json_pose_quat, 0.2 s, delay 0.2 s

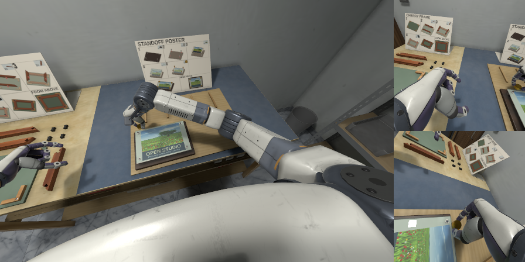R 543 150 84, 0 0 -100, 55 83 0, 11, tips 15 28 125, 16 63 125, 6 45 63, -10 43 56, -22 42 51. L 428 401 150, 28 -58 -77, -90 -44 0, 38, tips 11 -9 124, 21 -88 125, 5 -36 72, -9 -34 63, -20 -35 59. Base. Head -15 56. Camera 119 -18 584, 54 -14 -83, -26 -97 0
{"right": {"position": [0.543, 0.150, 0.084], "rotation": [0.002, -0.289, -0.957, 0.001], "gripper": 0.011, "thumb": [0.015, 0.028, 0.125], "index": [0.016, 0.063, 0.125], "middle": [0.006, 0.045, 0.063], "ring": [-0.010, 0.043, 0.056], "little": [-0.022, 0.042, 0.051]}, "left": {"position": [0.428, 0.401, 0.150], "rotation": [0.180, 0.797, -0.497, 0.290], "gripper": 0.038, "thumb": [0.011, -0.009, 0.124], "index": [0.021, -0.088, 0.125], "middle": [0.005, -0.036, 0.072], "ring": [-0.009, -0.034, 0.063], "little": [-0.020, -0.035, 0.059]}, "base": [0.000, 0.000, 0.000], "head": [-0.262, 0.979]}

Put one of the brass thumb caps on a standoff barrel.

{"right": {"position": [0.546, 0.153, 0.083], "rotation": [0.000, -0.289, -0.957, -0.001], "gripper": 0.000, "thumb": [0.015, 0.040, 0.122], "index": [0.017, 0.052, 0.122], "ring": [-0.010, 0.043, 0.055], "little": [-0.021, 0.041, 0.051]}, "left": {"gripper": 0.037, "index": [0.022, -0.087, 0.125], "ring": [-0.009, -0.034, 0.064]}}
